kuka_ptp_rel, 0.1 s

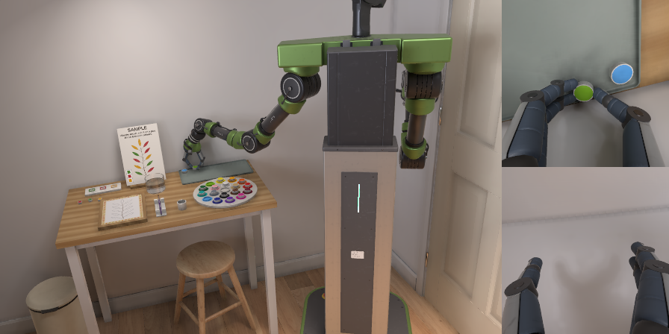R joints 0 15 138 0 -110 0, 618 -221 1156, 99 0 -13, 13 0 99, 126, tips 0 -75 146, 12 74 147, -12 74 147. L joints 59 37 60 -23 -62 -140, 400 816 827, 6 3 -100, -7 100 3, 21, tips 0 19 144, 12 -19 146, -12 -20 146. Torso joints 576. Base. Camera -1658 30 1746, 89 21 -40, 20 -98 -7

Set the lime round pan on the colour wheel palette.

L: PTP_REL {A1 0.24, A2 -0.75, A3 3.09, A4 0.54, A5 -2.08, A6 -1.19}
L: GRIP(6.7)
